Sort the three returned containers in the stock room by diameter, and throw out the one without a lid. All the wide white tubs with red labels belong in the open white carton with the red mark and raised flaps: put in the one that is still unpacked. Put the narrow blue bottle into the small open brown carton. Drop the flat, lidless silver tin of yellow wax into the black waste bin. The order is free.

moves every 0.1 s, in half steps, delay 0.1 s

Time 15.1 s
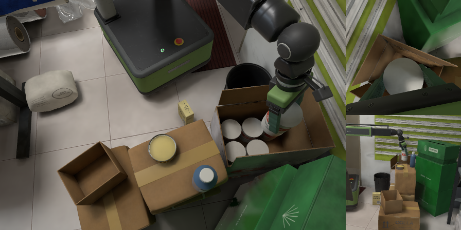C568 R569655305523594475427500432083e541593343

R499568503497500499500e502562499
R499566503e501562502
R501566502e501562502
R501568502e502562499
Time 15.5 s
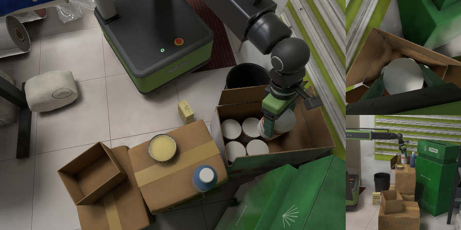C568 R569667305523594476427500432083e541603343

R499568503e501562497
R499568503e500562500
R498566501e500562500
R498568501e501562497
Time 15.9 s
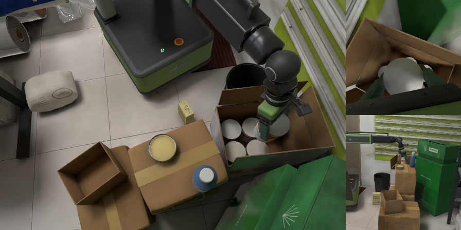C568 R569677305522594476427500432083e541613343

R498568501e501562497
R501568502e502562499
R501566502e500562500
R501566502e500562500
